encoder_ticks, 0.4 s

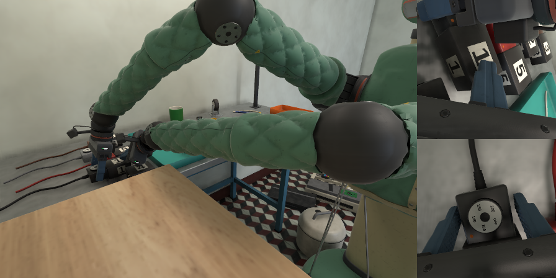R joints 118 -1 128 90 -102 -53 97, 816 -663 25, 31 0 -95, 1 -100 0, 67. L joints 96 -22 -106 65 -119 25 90, 722 -641 65, 35 -77 -53, -54 -63 56, 0. Torso joints 505. Camera 903 111 424, -55 -74 -39, -80 60 -3
3388,2039,3504,3072,892,1450,3151,67,3143,1796,840,2786,694,2328,3077,0,505

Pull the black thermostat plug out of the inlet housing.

3380,2043,3507,3066,894,1453,3151,41,3115,1793,844,2773,674,2329,3069,0,508
